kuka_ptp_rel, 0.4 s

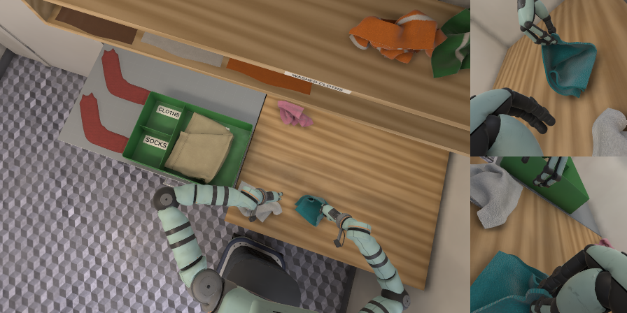R joints 56 52 -37 113 95 -84 25, 493 -111 887, 0 -1 -100, 50 86 -1, 0, tips 13 33 105, 18 44 106, 2 41 106. L joints 88 74 -80 125 89 -49 35, 457 119 902, 0 0 -100, -57 82 0, 48, tips 13 -9 104, 18 -70 105, 4 -70 105. Torso joints 190. Base. Camera 343 229 2073, 19 8 -98, 39 -92 0

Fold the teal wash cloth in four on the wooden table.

L: PTP_REL {A1 -1.70, A2 -6.15, A3 1.33, A4 1.98, A5 -15.75, A6 -3.84, A7 21.56}
L: GRIP(37.2)
L: SET_thumb({thumb_x -0.1, thumb_y -5.3, thumb_z 0.0})
L: SET_index({index_x 0.2, index_y 4.5, index_z 0.0})
L: SET_middle({middle_x 0.0, middle_y 5.1, middle_z 0.0})
